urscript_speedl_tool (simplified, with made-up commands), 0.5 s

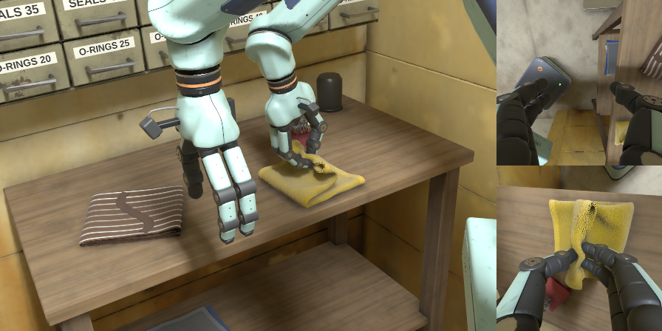R 85 544 1092, 23 96 15, -81 28 -52, 3, tips 0 -14 175, 15 12 176, -15 12 177. L -80 416 694, 0 100 0, -50 0 87, 109, tips 0 67 177, 15 -65 179, -15 -65 178. Camera 610, -3 46 89, 100 7 0

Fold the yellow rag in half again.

right: speedl(in_tool([0.001, -0.015, 0.035, 0.14, 0.01, -0.01]), a=5)
right: rq_move(255)
right: set_thumb([0.000, 0.000, 0.000])
right: set_index([0.000, 0.000, 0.000])
right: set_middle([0.000, 0.000, 0.000])
left: speedl(in_tool([0.000, 0.000, 0.000, 0.00, 0.00, 0.00]), a=5)
left: rq_move(71)
left: set_thumb([0.000, 0.000, 0.000])
left: set_index([0.000, 0.000, 0.000])
left: set_middle([0.000, 0.000, 0.000])
